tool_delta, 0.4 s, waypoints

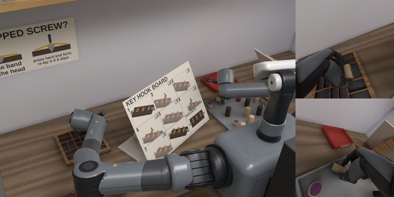R 395 1006 1353, 1 100 0, 52 0 86, 9, tips 16 28 124, 25 63 126, 6 44 75, -13 40 67. L -240 994 1067, 24 96 11, 60 -6 -80, 31, tips 17 -14 124, 26 -79 125, 6 -45 63, -14 -43 56. Base. Camera 1793, 1 60 80, 100 -1 0

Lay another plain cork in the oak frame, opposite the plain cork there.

R500500497500500500491t501511496i499489496m500500496r500500496 L506501477500500500508t500506500i500495500m500501507r500502506
